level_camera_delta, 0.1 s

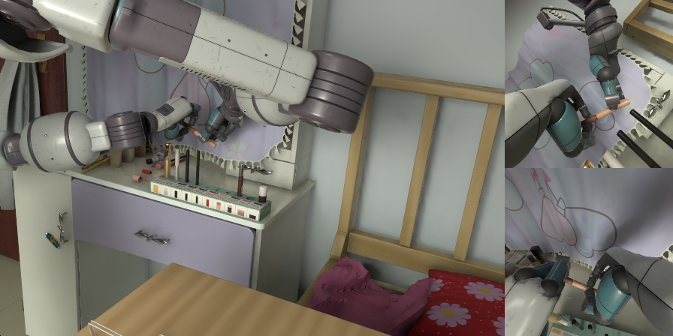R -98 410 1376, -57 81 15, 45 15 88, 0, tips 25 44 133, 28 69 135, 9 56 79. L -152 381 1413, 24 55 80, -49 78 -39, 1, tips 24 -42 133, 27 -72 135, 9 -56 79. Base. Camera 551, 3 33 94, 100 -8 0

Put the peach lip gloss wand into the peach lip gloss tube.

R500500500t501508496i501492495m500499501 L500500500500500500505t500505500i499494500m500500501 B500500500
